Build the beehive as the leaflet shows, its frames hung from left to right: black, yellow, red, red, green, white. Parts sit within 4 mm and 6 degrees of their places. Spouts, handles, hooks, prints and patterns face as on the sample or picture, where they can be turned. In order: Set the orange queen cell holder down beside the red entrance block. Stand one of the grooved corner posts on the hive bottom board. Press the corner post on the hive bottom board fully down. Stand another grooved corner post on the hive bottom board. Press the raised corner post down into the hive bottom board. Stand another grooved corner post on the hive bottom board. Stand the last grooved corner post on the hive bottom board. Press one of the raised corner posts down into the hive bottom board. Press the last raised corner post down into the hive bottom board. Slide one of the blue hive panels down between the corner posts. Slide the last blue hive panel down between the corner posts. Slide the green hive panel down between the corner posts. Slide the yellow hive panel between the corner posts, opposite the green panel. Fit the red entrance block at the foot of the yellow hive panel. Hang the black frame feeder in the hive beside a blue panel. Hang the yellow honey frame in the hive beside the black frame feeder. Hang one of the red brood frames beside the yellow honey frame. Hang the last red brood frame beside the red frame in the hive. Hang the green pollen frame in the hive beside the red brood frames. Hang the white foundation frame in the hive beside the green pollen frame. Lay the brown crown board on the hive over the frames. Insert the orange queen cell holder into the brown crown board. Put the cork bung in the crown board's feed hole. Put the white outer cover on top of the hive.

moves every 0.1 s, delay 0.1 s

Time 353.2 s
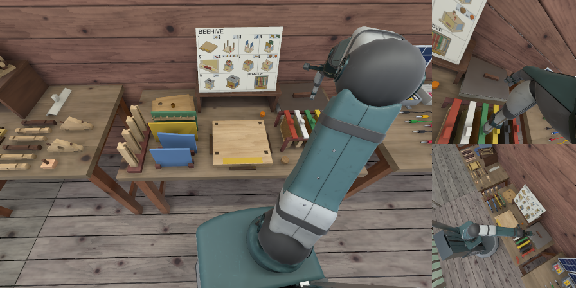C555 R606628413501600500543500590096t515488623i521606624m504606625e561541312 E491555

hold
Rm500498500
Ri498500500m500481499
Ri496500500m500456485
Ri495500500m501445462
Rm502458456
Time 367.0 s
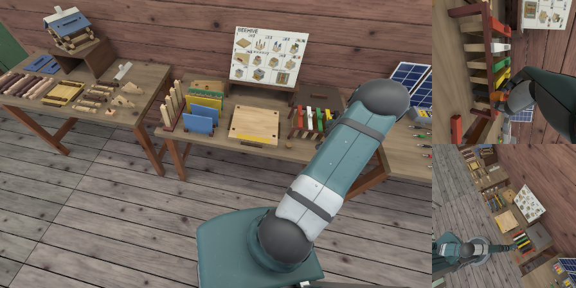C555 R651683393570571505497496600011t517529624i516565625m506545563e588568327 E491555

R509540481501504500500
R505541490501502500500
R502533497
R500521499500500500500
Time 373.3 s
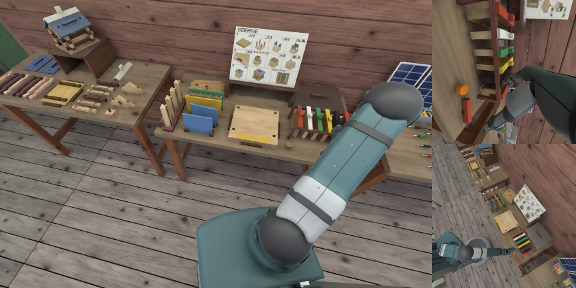C555 R655682385570571501502497600096t516488623i521602625m504606625e590566323 E491555

R463494502502506517500t500516501i500490500m500488500
R453493503502508521500t500512500i501491499m500488500
R448493503502510524500t500505500i501489500m500488500
R446493503501511524500t500506500i500489500m500488500
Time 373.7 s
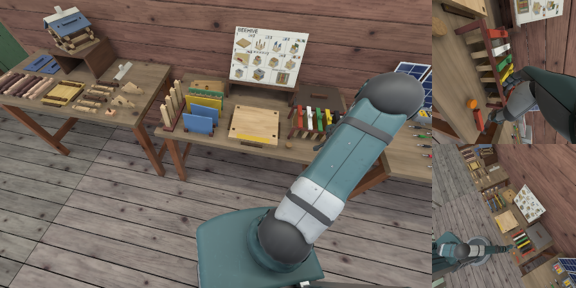C555 R641681385553585498510496599069t515507624i521590626m504592625e584560322 E491555

R446493503499512523500t500504500i500495500m500495500
R446494503498512523500i500497500m500496500
R446494503497513522500t500501500i500498500m500499500
R445494503496514521500t501508499i500493499m500496499
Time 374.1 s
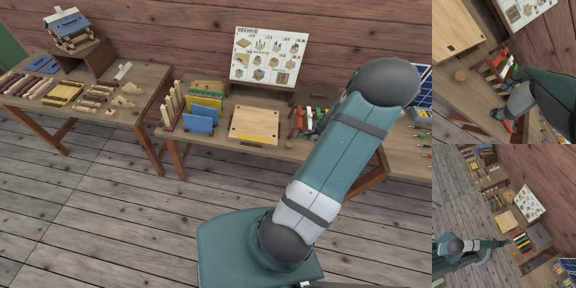C555 R618678386522597491527502596053t515513624i521580625m504581625e575552321 E491555

R445494503494515520500t500503500i500497500m500499500
R445494502493515519500t500499500i500502500
R445495501491516517500t500497500
R445495501490516516500t500498500
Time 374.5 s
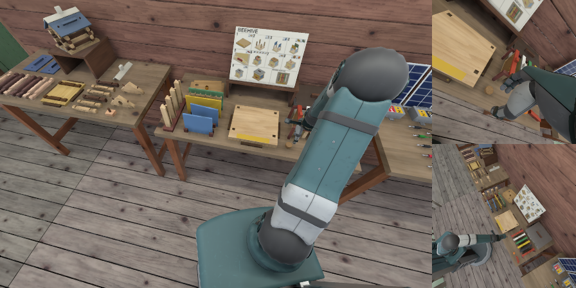C555 R594676386491598482544520588047t515516624i521577625m504579625e566548320 E491555

R444495500489516514500
R444495500488517512500
R444495499487517511500
R444495498486517508500
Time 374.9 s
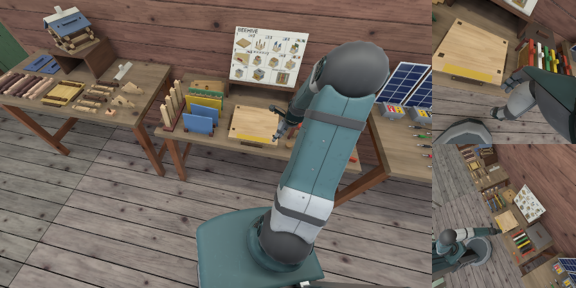C555 R571674385466590473556542571050t515515624i521580625m504580625e558547322 E491555

R444495497485517506500
R445494496484517504500
R445494495484517501500
R445495495484516499500
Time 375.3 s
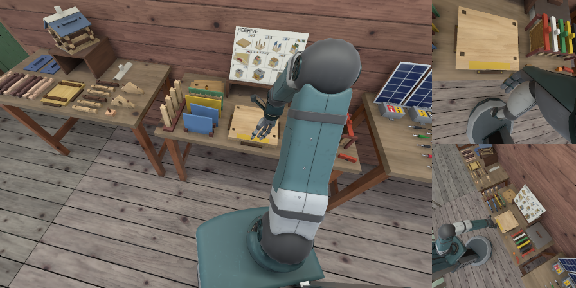C555 R547671383450579465566561545050t515515624i521580625m504580625e548547325 E491555

R445495494484516496500
R446494494484515494500
R446494493484515491500
R447494493485514488500
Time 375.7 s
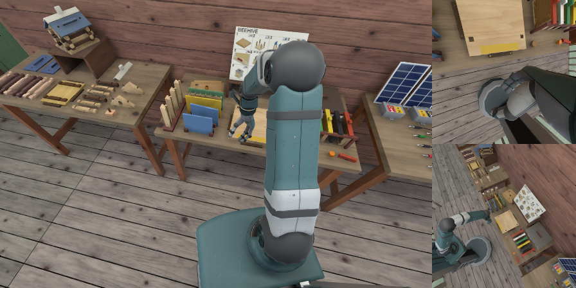C555 R523668380445574460576564514050t515515624i521580625m504580625e537550328 E491555

R446493492485514486500
R447493492487513483500
R447493491488512481500
R447493491490511478500
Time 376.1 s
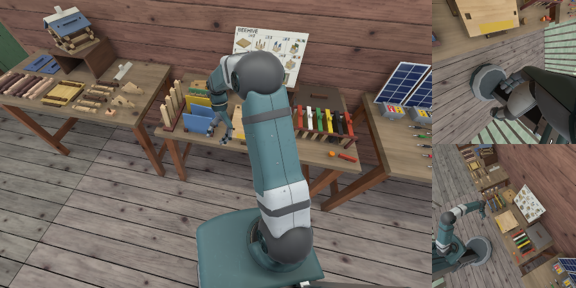C555 R499666376452576455587546485050t515515624i521580625m504580625e522558332 E491555

R447493491492511477500
R450493491494509476500
R461495492496507480500
R474497495498504486500
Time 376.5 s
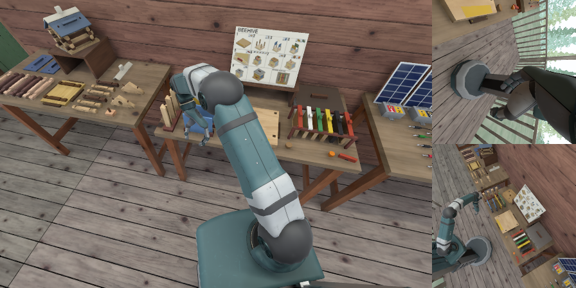C555 R477663371472583452594513468050t515515624i521580625m504580625e504571335 E491555

R488498499500502493500
R498499501500501498500
hold
hold
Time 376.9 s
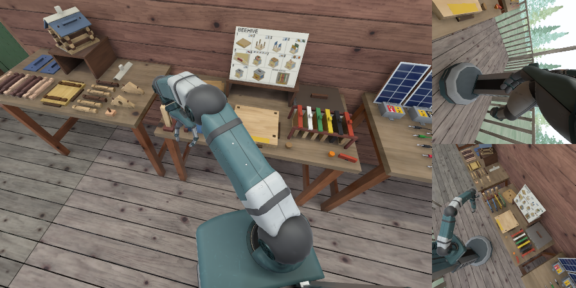C555 R470662369482586452593499464050t515515624i521580625m504580625e498578335 E491555

hold
hold
B503500501
B510500503
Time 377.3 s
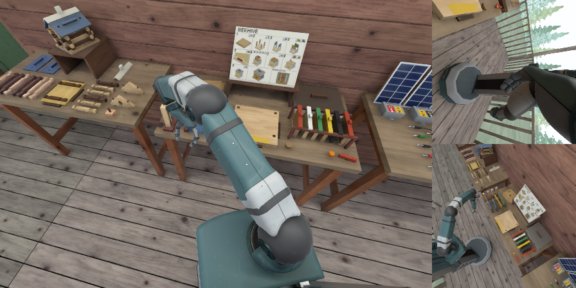C555 R470662370481586452593500464050t515515624i521580625m504580625e498578335 E491555

B522500506
B534500510
B545501513
B553501516
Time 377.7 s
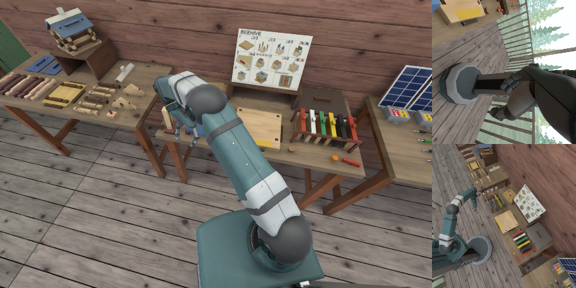C554 R470662370481586452593500464050t515515624i521580625m504580625e498578336 E491555

B561501517
B566501518
B568501519
B569501520
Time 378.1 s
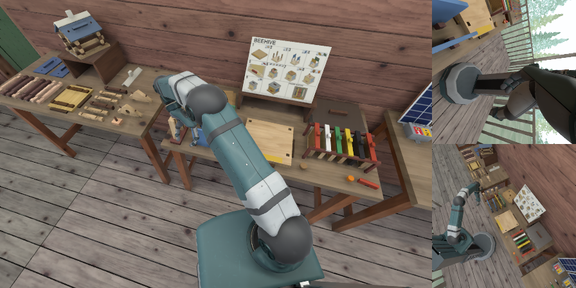C555 R470662370481586452593500464050t515515624i521580625m504580625e498578335 E491555

B567501519
B563501518
B557501516
B550501514
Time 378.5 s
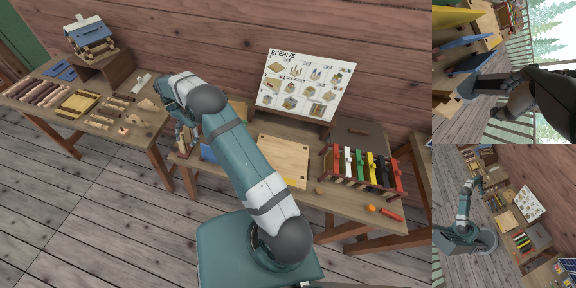C555 R470662369481585451593500464050t515515624i521580625m504580625e498578335 E491555

B540501511
B529501508
B518500504
hold
